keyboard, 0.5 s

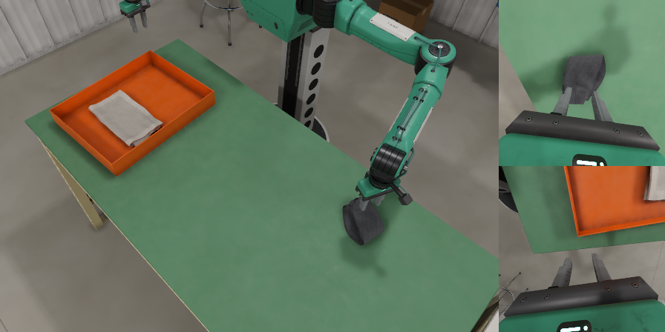R -450 969 1462, -1 100 0, -66 -1 -75, 40. L 364 1034 648, 1 100 0, -94 1 -35, 40. Base. Camera 1145, 0 79 61, 100 0 0

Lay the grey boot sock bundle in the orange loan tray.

R> a1 w2 L> a1 w2
